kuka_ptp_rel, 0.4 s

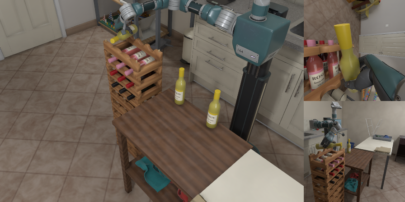R joints 125 81 -123 83 52 -104 39, 385 -639 332, -61 -17 -77, 47 -86 -19, 51, tips 21 15 127, 21 82 127, 3 80 126, -15 68 120, -29 92 108. Torso joints 730. Base. Camera 1253 636 1146, -48 -57 -67, -76 65 -1

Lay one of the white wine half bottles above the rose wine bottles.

PTP_REL {A1 -7.05, A2 -5.90, A3 -2.16, A4 -15.34, A5 2.27, A6 -3.16, A7 1.59}
GRIP(36.5)
